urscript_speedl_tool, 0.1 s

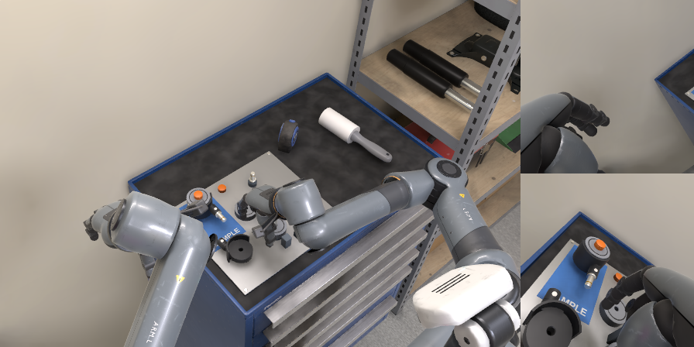R 32 1029 739, 0 100 0, -54 0 84, 49, tips 17 2 124, 28 91 125, 6 44 74, -13 40 67. L -184 814 536, 0 100 0, 64 0 -76, 96, tips 17 13 122, 29 -106 123, 6 -107 125, -18 -107 121. Base. Camera 1100, 3 76 65, 100 -4 0

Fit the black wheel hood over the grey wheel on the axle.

speedl(in_tool([0.045, -0.029, -0.006, 0.00, 0.01, 1.14]), a=5) # right
rq_move(125) # right
set_thumb([0.000, 0.000, 0.000]) # right
set_index([0.000, 0.000, 0.000]) # right
set_middle([0.000, 0.000, 0.000]) # right
set_ring([0.000, 0.000, 0.000]) # right
speedl(in_tool([0.000, 0.000, 0.000, 0.00, 0.00, 0.00]), a=5) # left
rq_move(0) # left
set_thumb([0.000, 0.000, 0.000]) # left
set_index([0.000, 0.000, 0.000]) # left
set_middle([0.000, 0.000, 0.000]) # left
set_ring([0.000, 0.000, 0.000]) # left
set_base([0.000, 0.000, 0.00])
